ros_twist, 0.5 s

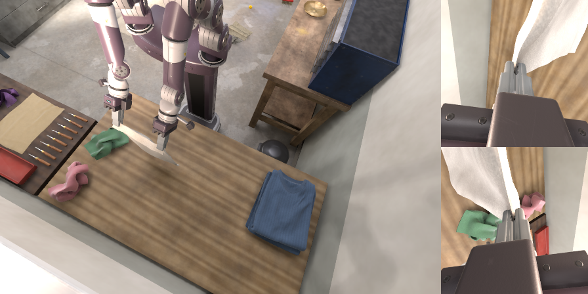R 512 -18 1136, 59 0 -80, 80 0 59, 4. L 524 195 1141, 62 0 -78, -78 1 -62, 4. Base. Camera 705 482 1884, -36 -10 -93, -43 90 7

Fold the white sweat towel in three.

right_twist: {linear: {x: 0.000, y: 0.000, z: 0.000}, angular: {x: 0.00, y: 0.00, z: 0.00}}
right_gripper: {position: 0.003}
left_twist: {linear: {x: 0.000, y: 0.000, z: 0.000}, angular: {x: 0.00, y: 0.00, z: 0.00}}
left_gripper: {position: 0.003}
cmd_vel: {linear: {x: 0.000, y: 0.000}, angular: {z: 0.000}}
